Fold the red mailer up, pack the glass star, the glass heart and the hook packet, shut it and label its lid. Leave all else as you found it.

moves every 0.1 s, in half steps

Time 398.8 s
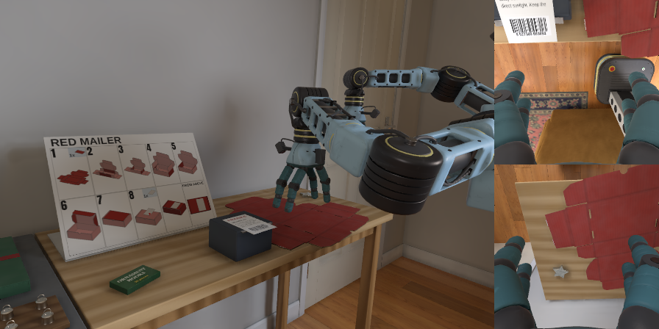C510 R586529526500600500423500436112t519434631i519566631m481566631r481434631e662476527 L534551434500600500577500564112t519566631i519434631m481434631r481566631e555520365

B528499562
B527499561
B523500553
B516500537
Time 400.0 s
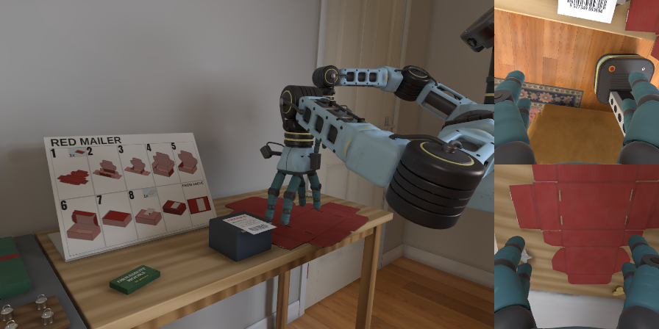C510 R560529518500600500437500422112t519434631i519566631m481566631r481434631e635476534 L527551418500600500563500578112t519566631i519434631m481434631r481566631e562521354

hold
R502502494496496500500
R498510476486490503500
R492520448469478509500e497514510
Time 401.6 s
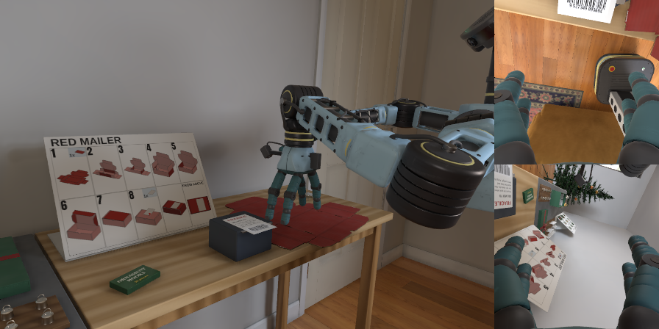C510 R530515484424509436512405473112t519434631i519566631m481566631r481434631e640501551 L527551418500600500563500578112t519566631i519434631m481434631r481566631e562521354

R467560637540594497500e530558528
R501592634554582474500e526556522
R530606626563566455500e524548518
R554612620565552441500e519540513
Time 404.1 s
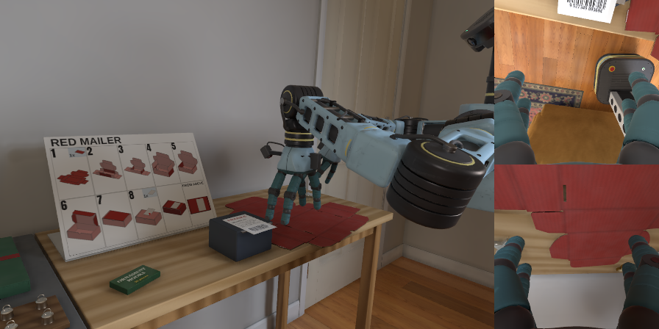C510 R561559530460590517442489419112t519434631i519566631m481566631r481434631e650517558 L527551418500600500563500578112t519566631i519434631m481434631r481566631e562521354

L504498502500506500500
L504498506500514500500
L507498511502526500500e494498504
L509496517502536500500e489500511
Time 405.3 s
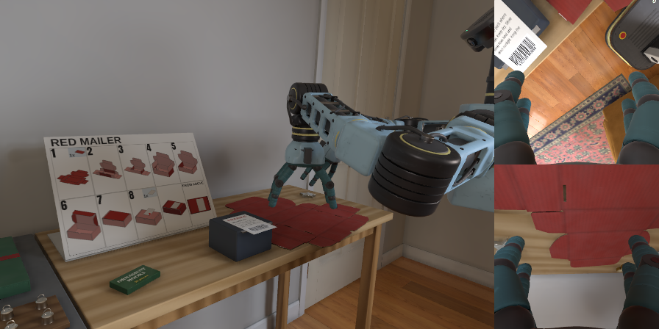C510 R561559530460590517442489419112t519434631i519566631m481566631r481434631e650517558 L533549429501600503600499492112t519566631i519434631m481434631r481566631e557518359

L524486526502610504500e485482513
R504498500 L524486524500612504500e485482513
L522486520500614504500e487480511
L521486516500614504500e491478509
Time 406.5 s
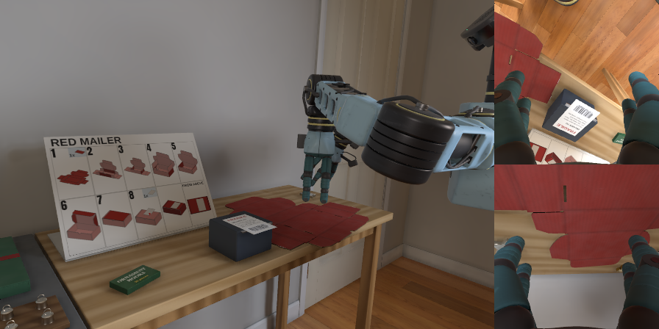C510 R561559530460590517442489419112t519434631i519566631m481566631r481434631e650516558 L541544434500600501473501404112t519566631i519434631m481434631r481566631e554508361

L512494497498564500500e502490502
L510494497498554500500e504490500
L508496497498546500500e502490500
L508496497500536500500
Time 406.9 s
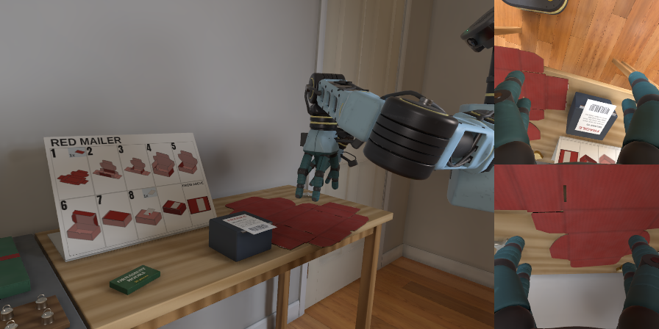C510 R561559530460590517442489419112t519434631i519566631m481566631r481434631e650517558 L542543433500600500445500417112t519566631i519434631m481434631r481566631e555507360

L506498498500526500500
L506498498500516500500
L504498500
hold
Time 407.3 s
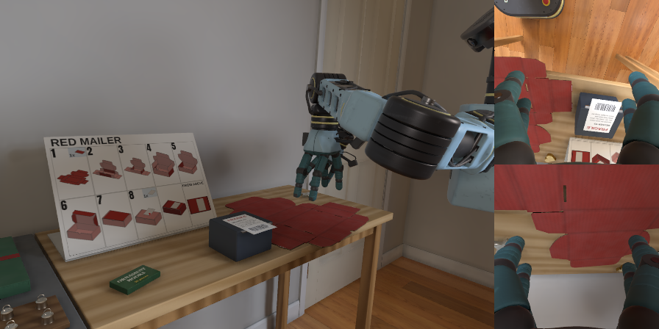C510 R561559530460590517442489419112t519434631i519566631m481566631r481434631e650517558 L543543433500600500437500422112t519566631i519434631m481434631r481566631e555507360

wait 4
L504498500
hold
hold
hold
L497508538506500506500t500499501i500502501m500502501r500498501
L490518577513500509500t500493502i500510503m500510503r500490503
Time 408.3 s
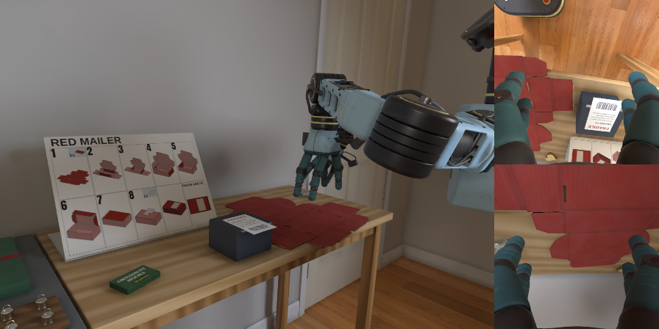C510 R561558530460590517442489419112t519434631i519566631m481566631r481434631e650517558 L542544436499600502437500422112t519566631i519435631m481435631r481565631e555506360

L483526608519502515500t500495500i500505500m500505500r500495500
L481528618521502516500e459476567
L482530620523502516500t500499498i500501498m500501498r500499498e463478565
L482530620523502516500t500497499i500507499m500507499r500493499e465478569
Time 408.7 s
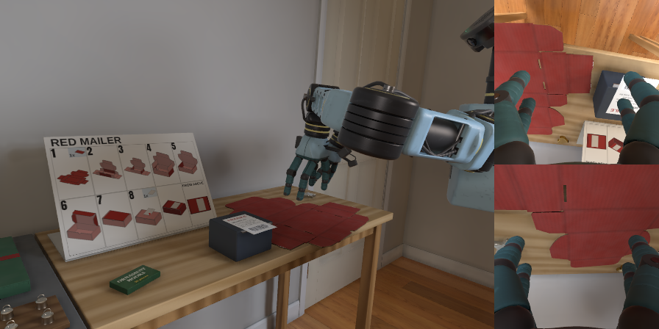C510 R561559530460590517442489419112t519434631i519566631m481566631r481434631e650517558 L538549455491599512436503423104t519560631i519440631m481440631r481560631e548503371

L482530620525502516500t500496500i500504500m500504500r500496500
L480530620526502518500t500494500i500504500m500504500r500496500
L482530622526502518500t500495500i500504500m500504500r500496500
L480530620526502518500t500495500
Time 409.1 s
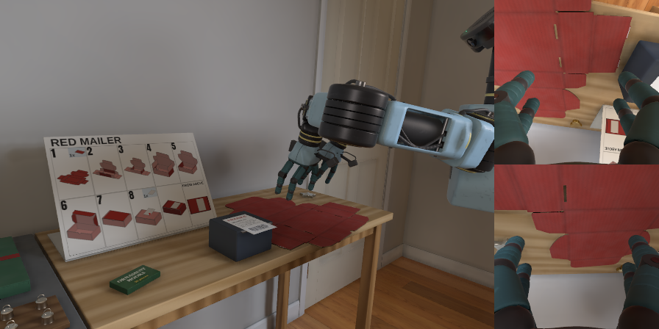C510 R561559530460590517442489419112t519434631i519566631m481566631r481434631e650517558 L534554475482595524435507424092t519554631i519446631m481446631r481554631e543501383

L482530620525502516500t500495500i500504500m500504500r500496500
L481528614523502516500t500495501i500506501m500506501r500494501
L489520583517502511500t500488501i500517501m500517501r500483501
L496510546511502507500t500497500i500505500m500505500r500495500
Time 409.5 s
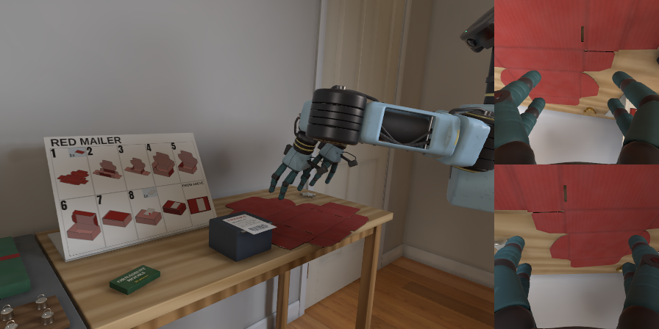C510 R561559530460590517442489419112t519434631i519566631m481566631r481434631e650517558 L531558492476591534434510426074t519545632i519456632m481456632r481544632e540502396

Lt500492500i500512500m500512500r500488500
Lt500506499i500493499m500493499r500508499
hold
Li500491499m500491499r500509499
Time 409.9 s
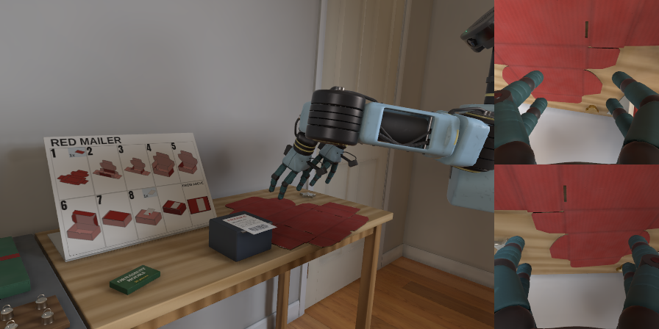C510 R561558530460590517442489419112t519434631i519566631m481566631r481434631e650517558 L531558493475590536433511426079t519548631i519453632m481453632r481547632e539502397

hold
R496502502t500506500i500494500m500494500r500506500 L496502504
R470520521t500506501i500496501m500496501r500504501 L476520528
R439540541500502500500t500509503i500485504m500485504r500515504 L450540556e495512561
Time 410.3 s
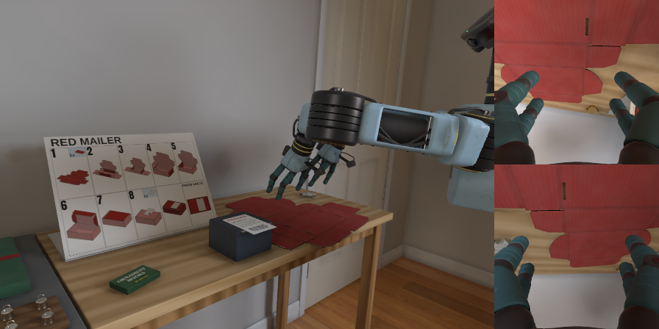C510 R560559531459590517442489419108t519438631i519562631m481562631r481438631e649518558 L530559494475590536433511426083t519550631i519450631m481450631r481550631e539503398

R415558561t500508500i500492500m500492500r500508500 L430556580e497518583
R405566566t500509499i500491499m500491499r500509499 L423566586
R416580559i500495498m500495498r500505498 L430580576
R435590545500500502500t500502500i500495500m500495500r500505500 L447590558
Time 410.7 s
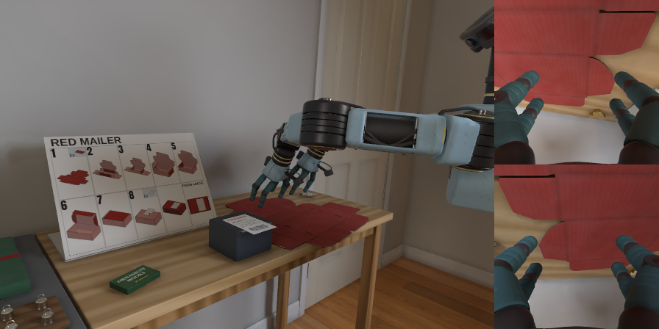C510 R544572541461591517441489420087t519449631i519552632m481552632r481448632e641521552 L517571508476591535434511426083t519550631i519450631m481450631r481550631e539507412

R464582527t500514500i500477500m500477500r500523500 L469582535
R487562511t500503500i500496500m500496500r500504500 L489562515
R502536496t500512500i500485500m500485500r500515500 L509536507
R513520489t500494499i500510498m500510498r500490498 L525518508
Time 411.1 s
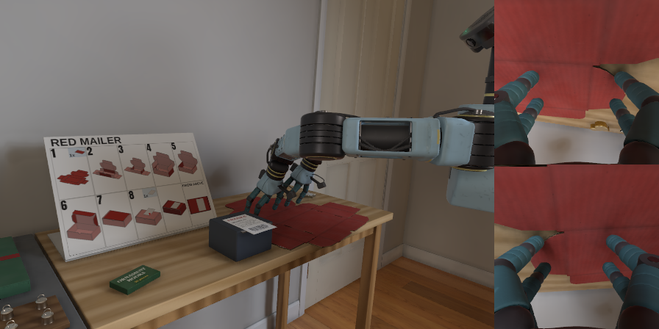C510 R541581543460590517441489420067t518457632i519539632m481539632r481461632e638526548 L515581511475590536433511426083t519550631i519450631m481450631r481550631e540513418

R528508494e519500515 L546508520
R544506504t500492499 L563504533
R556506518t501493499 L571504538e509494541
R558506525t501493500 L569502537e511496537
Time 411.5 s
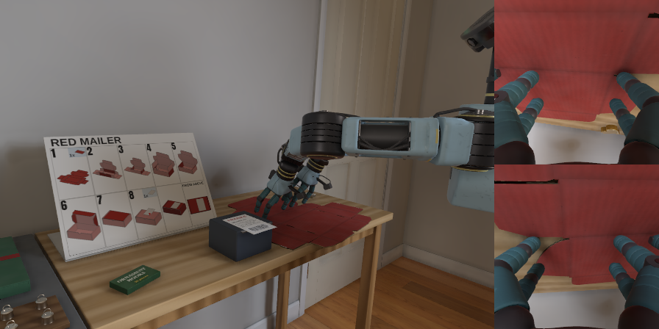C510 R546582543460590518441489420081t518452631i519549631m481549631r481451631e643526552 L522582515475590535433510426086t518552630i519450631m481450631r481550631e541513422

R556504528i500501500m500501500r500499500 L561502533t501497501
R552504526 L552502528
R542506523 L542502521t501496501
R532502518 L531500516
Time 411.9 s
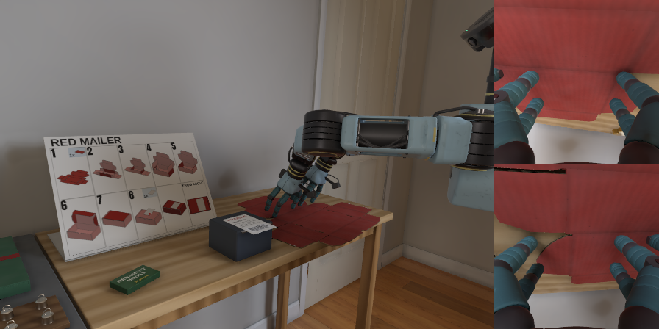C510 R555581548460590518441489420085t518449631i519550631m481550631r481450631e650526557 L532582520474590535433510426085t518552631i519450631m481450631r481550631e542512427

R519488513t502498499 L517484509t501495501
R513470507498500498500 L506466500
R526448496493502489500t501499499 L506446469491498493500
R543436483490502481500t499502500 L511436441483496487500t500501500
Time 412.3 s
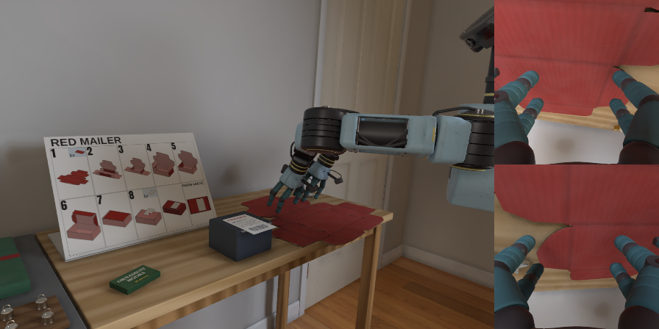C510 R558577549463591516441490420087t520447630i519550631m481550631r481450631e653524558 L533577519476591533434510426081t519548632i519450631m481450631r481550631e542510426

R542448479492502481500t499503500 L513450441483496487500
Rt499503501 Lt499502499
hold
L502498496
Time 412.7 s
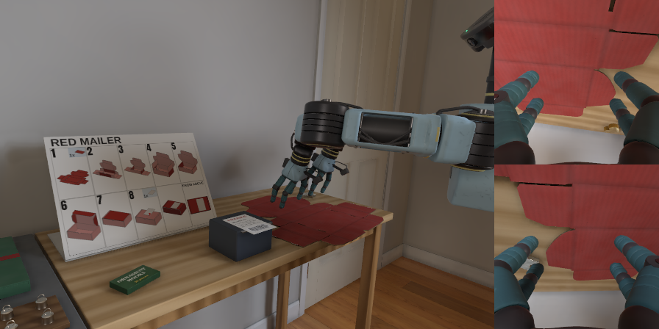C510 R562572547469594514440492421084t519450631i519550631m481550631r481450631e654521559 L535572513480594528435508424083t519549631i519450631m481450631r481550631e541507422

hold
hold
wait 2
R500500498 L500500498
hold
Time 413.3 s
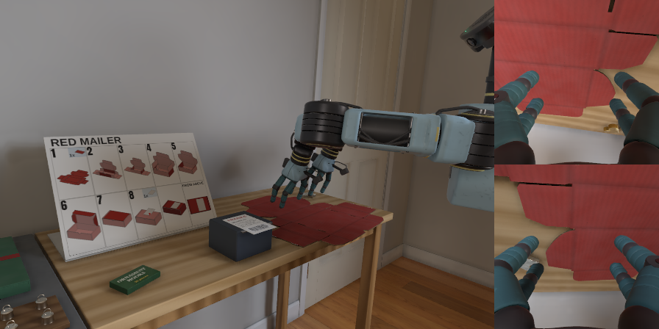C510 R562572547469594514439492421084t519450631i519550631m481550631r481450631e653521559 L535572513480594527435508424083t518550631i519450631m481450631r481550631e541507422

L500500496
R502498498
hold
hold
hold
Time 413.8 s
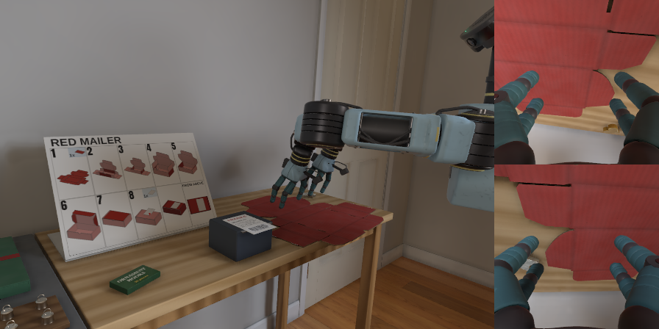C510 R562572547469594514440492421084t519450631i519550631m481550631r481450631e653521559 L534572512480594527435508424083t518550631i519450631m481450631r481550631e541507422

R536504471510476495500t500502500i500495501m500495501r500505501 L516506477488502495500t500506500i500494500m500494500r500505500
R570508442521450488500t500509501i500486501m500486501r500514501 L533516455473502490500e502494506
R600514418531428483500t500504500i500495500m500495500r500505500 L547522436463504485500t500510500i500490500m500490500r500510500e503496508
R611514411533420481500t500504499i500496496m500496496r500504496 L553526430459504483500t500504500i500495500m500495500r500505500e503498510
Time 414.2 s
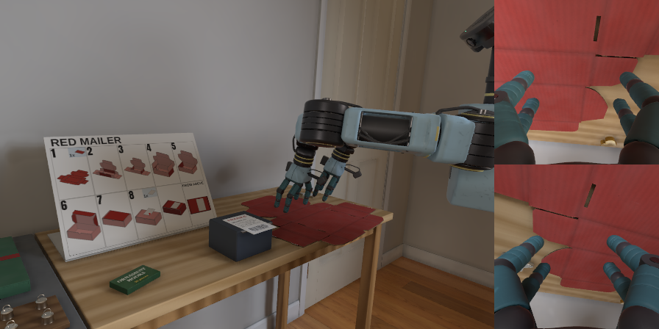C510 R573573538470594517462505408070t519456632i519542631m481542632r481458631e658521561 L539574506485598515435502424098t518558631i519443631m481443631r481557631e541506422

R611516407534420479500t500503495i500499493m500499493r500501493 L552528428459504483500t500509501i500489500m500489500r500511500e503504512
R607516405534418479500t500504493i500497491m500497491r500503491 L549530432461502483500t500507500e503508512
R590516392534418479500t500505491i500496491m500496491r500504491 L536534449471502488500e503512512
R573514382534418479500t500505491i500495492m500495492r500505492e455488488 L522538470
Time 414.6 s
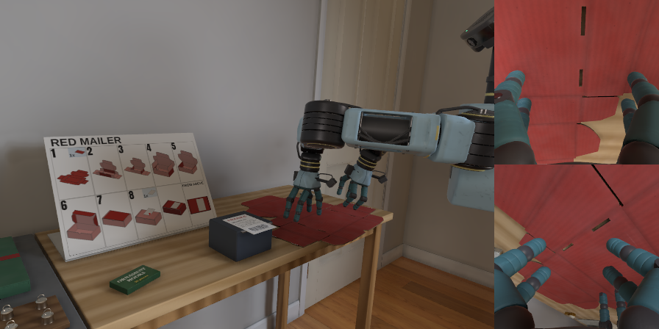C510 R587576525471593522502523403063t519460625i519539623m481539623r481461623e662520562 L546579496493600497434493426112t518565631i519434631m481434631r481565631e541507423

R556514369534418479500t500506492i500494493m500494493r500506493 L509538487
R543516364534418479500t500506494i500493494m500493494r500507494 L504534496
R536530369534418479500t500507494i500493494m500493494r500507494 L500528498
R531546385533424481500t500506495i500494495m500494495r500506495 L502524498
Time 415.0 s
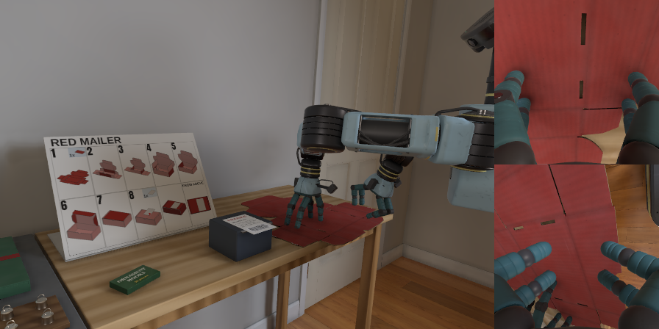C510 R596579501470591527552540425046t519469615i519531615m481531615r481469615e647518556 L547584495495600495433493426112t518565631i519433631m481433631r481566631e541509424

R520562424523446486500t500503499i500496499m500496499r500504499 L502524498i500501500m500501500
R509564465511470493500t500507498i500489496m500489496r500511496 L502522500
R496554496t500503499i500497499m500497499r500503499
R489536511t500506497i500492496m500492496r500508496 Li500503501m500503501
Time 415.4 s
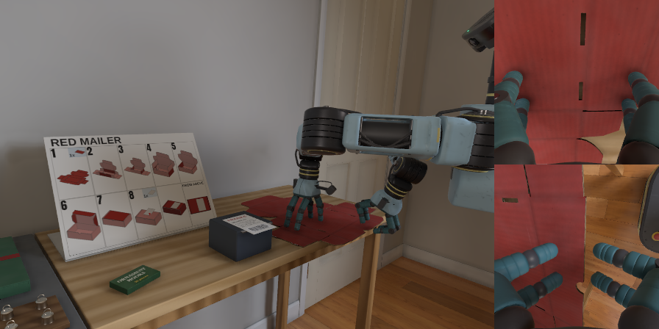C510 R597589495469590529567543439033t519475613i519524612m481524612r481476612e638522549 L547584494497600497433496426112t518565631i519432630m481432630r481566631e541510423

R482518520t500497500i500504500m500504500r500496500 Li500503502
R476506524t500497500 Li500503502m500503502
R480490522 Li500503502
R485478517 Li500504502m500503502
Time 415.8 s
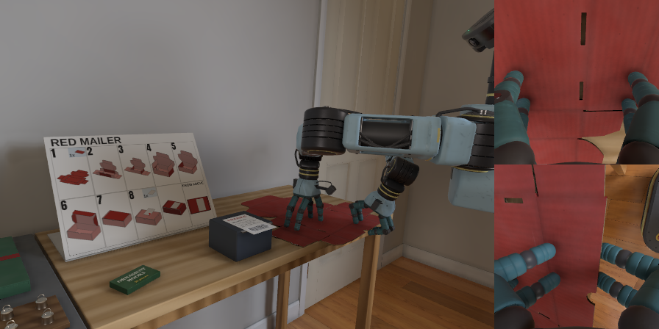C510 R594590498469591529567542439039t519472613i519527612m481527612r481473612e639522550 L547584494497600498433496426112t518565631i519433631m481433631r481566631e541511423

R489460513
R487450515r500499500 Lm500504501
R480440522 Li500504502
R470440530i500499499m500499499 L502518500491500507500
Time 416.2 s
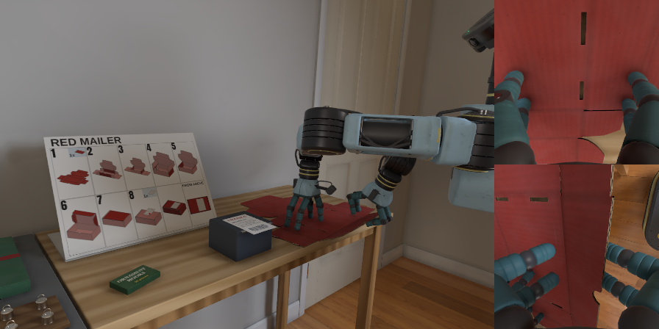C510 R592582500469591529567542439041t519472613i519529613m481529613r481473612e641518552 L547584495497600498433496426112t518565631i519433631m481433631r481566631e541511423

R457444540m500498498 Li500505502
R450454546i500498498 L504518498m500504502
R442470553
R440488555m500498498
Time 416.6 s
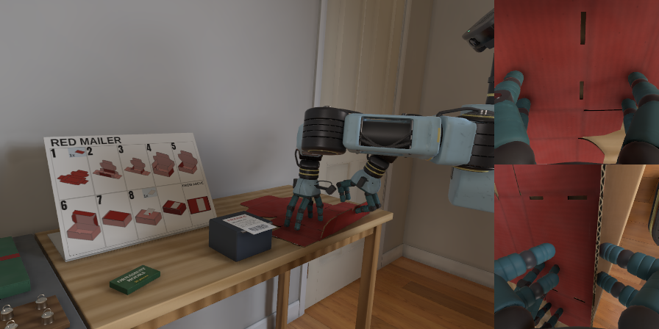C510 R584576507469591528567542439040t519472613i519528612m481528612r481472612e643514554 L547584495497600497433496426112t518565631i519433631m481433631r481566631e541511423

R444508553 Li500506502
R452520548500500500500i500499499
R463526537 Li500506503
R476520526
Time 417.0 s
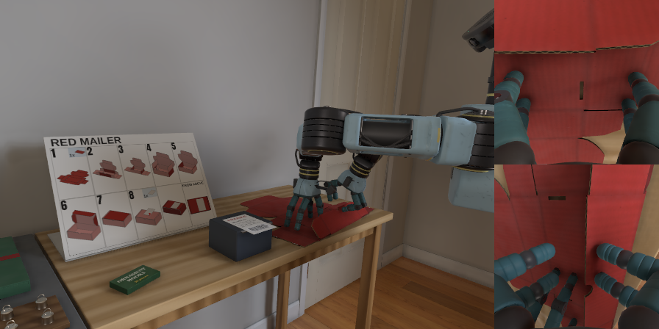C510 R577578514469591528567541439039t519472613i519527611m481527612r481472612e644514554 L547584495497600498433496426112t518565631i519433631m481433631r481566631e541511423

R502494502i500501501 Li500507503m500505502
R526468478
R554468451e496480498
R577474430500502500500 Li500508503
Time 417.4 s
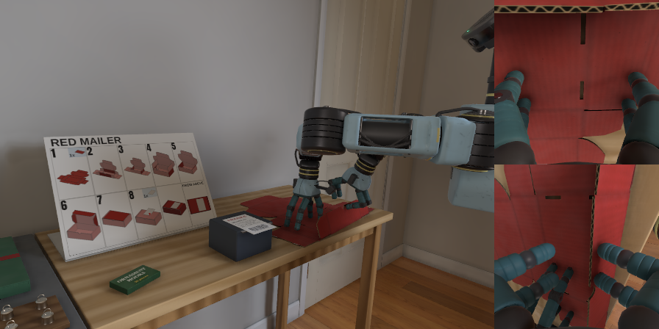C510 R581574509469591528567542439040t519472613i519528612m481527611r481472612e644513555 L547584495497600498433496426112t518565631i519433631m481434631r481566631e541511423

R579458429496508498500
R570428442490518497500
R562406471477540494500m500501501
R560408501463564491500
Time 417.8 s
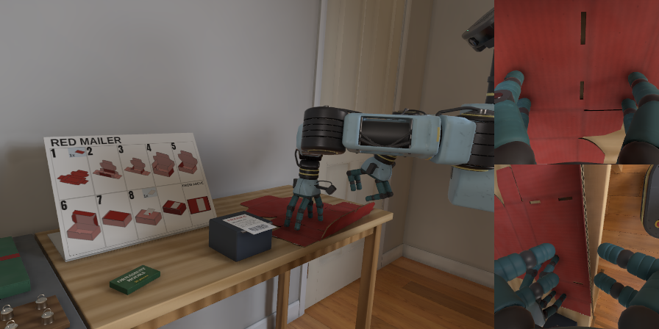C510 R593563501473593525559536428040t519472613i519528612m481527611r481472612e643510554 L547584495497600498433496426112t518565631i519433631m481434631r481566631e541510423

R558434548453580488500 Li500508503
R555464586449588486500 Li500509503
R551486612447588486500
R546500623447590486500
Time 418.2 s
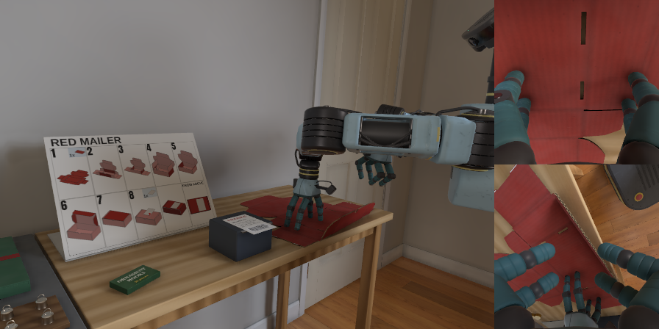C510 R602557513487599506519508402040t519472613i519528612m481528612r481472612e659511562 L547584495497600498433496426112t518565631i519433631m481434631r481566631e541510423

R524512624449590486500 Lm500505502
R498524621449588486500
R463538609449588486500e548522504
R438550597449588488500 Lm500504502
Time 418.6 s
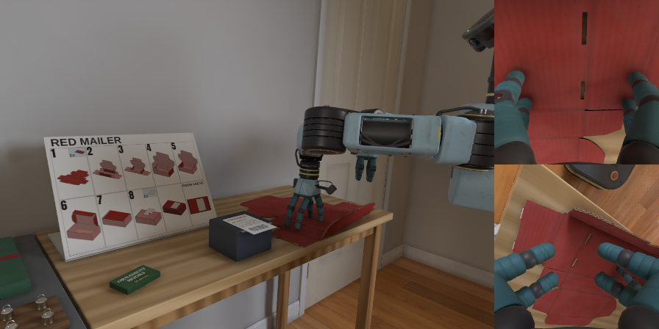C510 R602560530493598484475483405040t519472613i519528612m481528612r481472612e677516565 L547584495497600498433496426112t518565631i519434631m481434631r481566631e541510423

R423556588453586490500
R416560581457578489500
R415576565471556494500
R419586547484530497500 Li500509503
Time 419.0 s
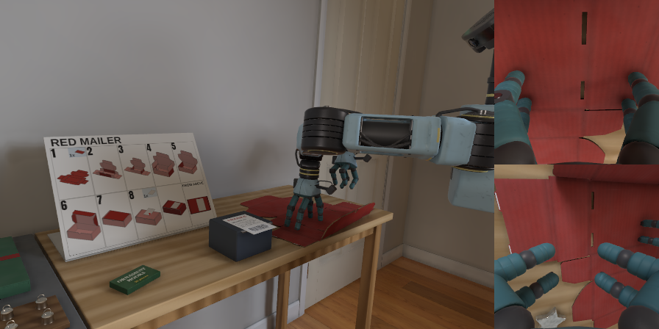C510 R589570543488592463436464432040t519472613i519528612m481528612r481472612e672521564 L547584495497600498433496426112t518565631i519434631m481434631r481566631e541511423

R442570525496512500500
R469540509
hold
hold
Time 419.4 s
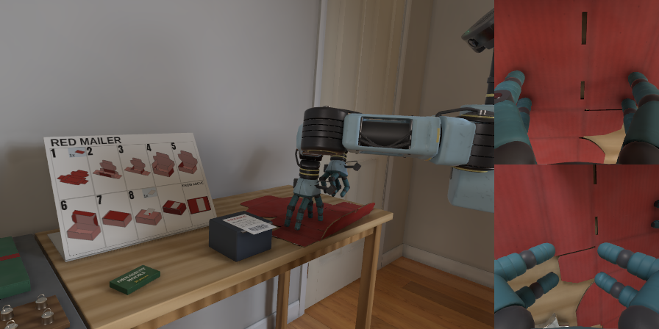C510 R582578546486591462433463436040t519472613i519528612m481528612r481472612e666525562 L547584495497600498433496426112t518565631i519434631m481434631r481566631e541511422

hold
Lm500503501
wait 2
R496502500
hold
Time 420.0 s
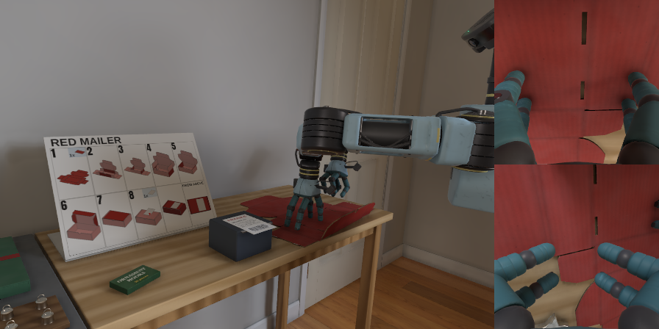C510 R582578546486592462433463436040t519472613i519528612m481528612r481472612e666525562 L547584495497600498433496426112t518565631i519434631m481434631r481566631e541511423

hold
hold
hold
R494522502500498500500
R490542505500494500500
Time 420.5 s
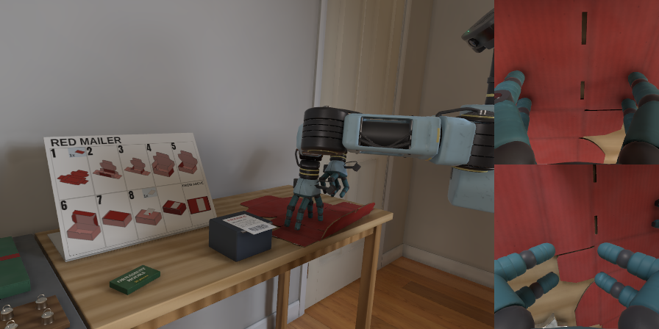C510 R581579546486592462433463436040t519472613i519528612m481528612r481472612e665525562 L547584495497600498433496426112t518565631i519434631m481434631r481566631e541511423

R488548503
R490538499
R491520493
R491510489e492498497 Lm500503501
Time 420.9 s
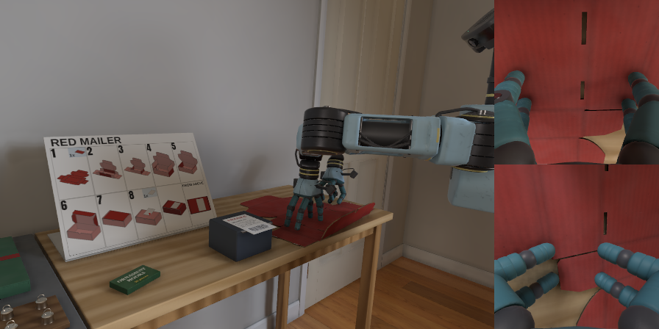C510 R579586546487591462435463434040t519472613i519528612m481528612r481472612e662528561 L547584495497600498433496426112t518565631i519434631m481434631r481566631e541511423

R491502489
R491498491
R494494494 Li500509504
R494490494
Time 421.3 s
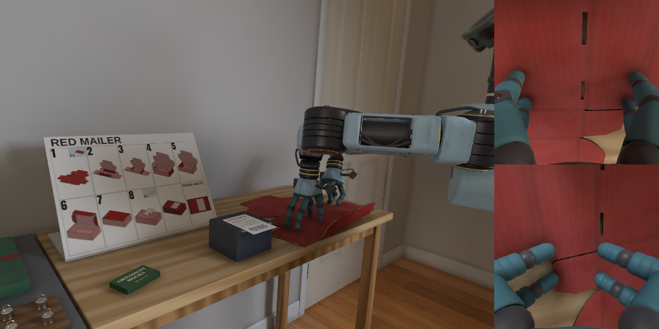C510 R578586545487592462434463434040t519472613i519528612m481528612r481472612e661527561 L547584495497600497433496426112t518565631i519434631m481435631r481566631e541510423

R496484494 Lm500502501
R496478494
R493472493r500502498
R491470489 Li500509503
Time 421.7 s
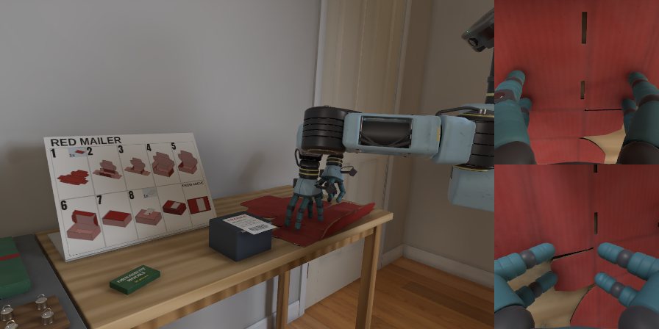C510 R578583545487592462434463434040t519472613i519528612m481528612r481470614e661526561 L547584495497600497433496426112t518565631i519434632m481434631r481566631e541510423

R489466485r500503497
R484466481
R482466477r500504497 Lm500501501
R480472478 Li500508502
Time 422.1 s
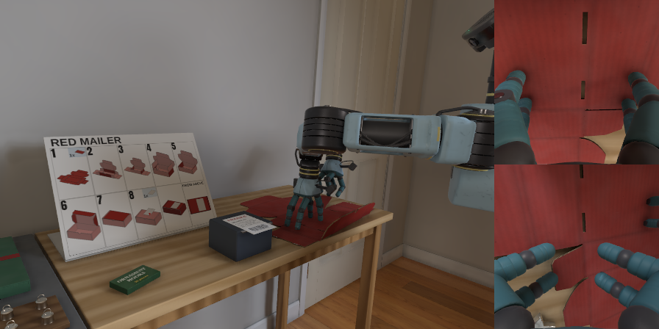C510 R577578544486592463434464434040t519472613i519528612m481528612r481471613e660524561 L547584495497600497433496426112t518565631i519435632m481435631r481566631e541510423

R491488489
R504504504
R516520519
R522530526
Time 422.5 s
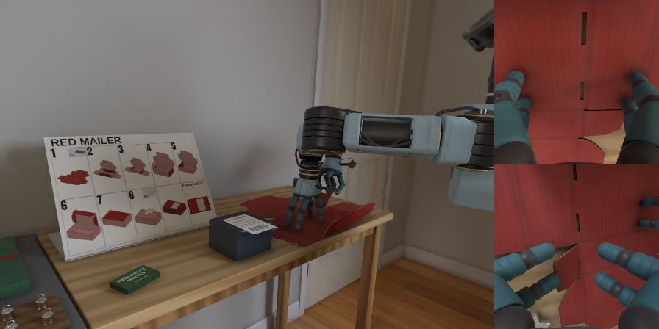C510 R576576543486592463434463434040t519472613i519528612m481528612r481474610e660524561 L547584495497600498433496426112t518565631i519434631m481434631r481566631e541510423

R524546524r500499501
R517556517
R502548496r500498501
R486526479502500500500e481506493 Li500509504
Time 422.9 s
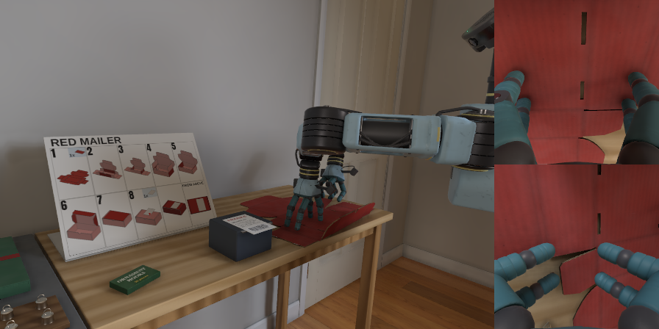C510 R579584546486591462435463434040t519472613i519528612m481528612r481473611e662527561 L547584495497600498433496426112t518565631i519434631m481434631r481566631e541510423

R475498464513498493500r500499501e461486491
R473476458527496484500
R473468458536494479500
R477470462540494479500t500503497i500497497m500497497
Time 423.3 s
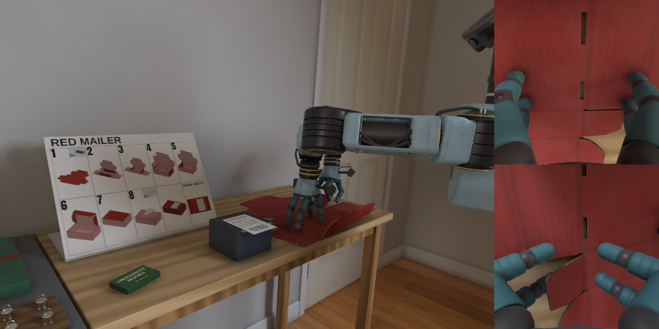C510 R575582540493596472434475429040t519472613i519528612m481528612r481472612e655524559 L547584495497600498433496426112t518565631i519434631m481434631r481566631e541510423

R488480473541496481500t500509497i500491497m500491497 Lm500502500
R499490486539496481500t500509497i500491497m500491497
R504496496527498486500t500500501i500499500m500499500r500503499
R502498500515498493500t500500499i500496498m500496498r500510496 Li500510503m500503501
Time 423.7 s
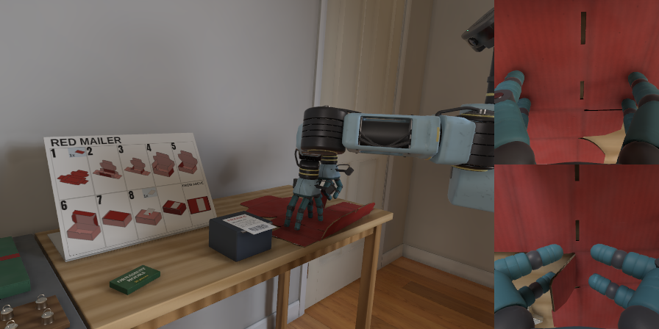C510 R574580537504600493434497425025t519480610i519521609m481520609r481472613e647520556 L547584495497600497433496426112t518565631i519433631m481434631r481566631e541510423

Rt500504496i500490494m500491494r500518491
Rt500508494i500488492m500488492r500518490
Rt500506496i500490494m500490494r500513493
Rt500504498
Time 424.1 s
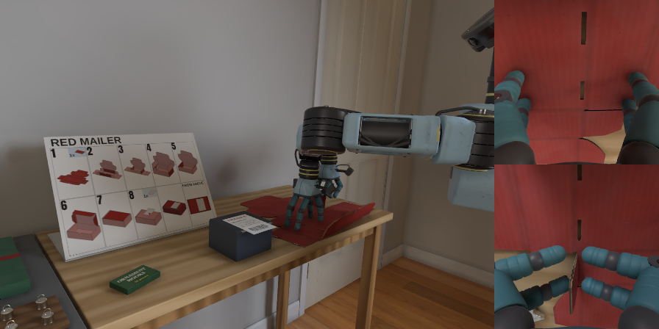C510 R574580537505600495434500425012t519483607i519511603m481511603r481488605e646520556 L547584495497600497433496426112t518565631i519434631m481434631r481566631e541510423

Rt500509495i500490496m500490496r500509494
Rt500511494i500491496m500491496r500508494
Rt500510495i500492497m500491497r500508495 Li500510504m500503502
Rt500508496i500494499m500492497r500509495
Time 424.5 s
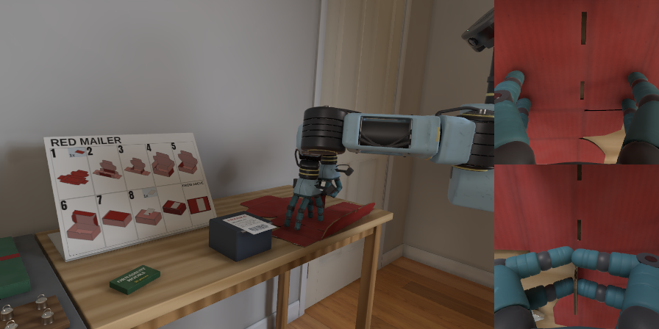C510 R574580537505600495434500425000t519492605i519503600m481506602r481492603e646520555 L547584495497600497433496426112t518565631i519434631m481434631r481566631e541510423

Rt500507497i500495500m500491497r500510495
Rt500506497i500494499 Li500511504
hold
Ri500494497m500491495r500510493
Rr500510492
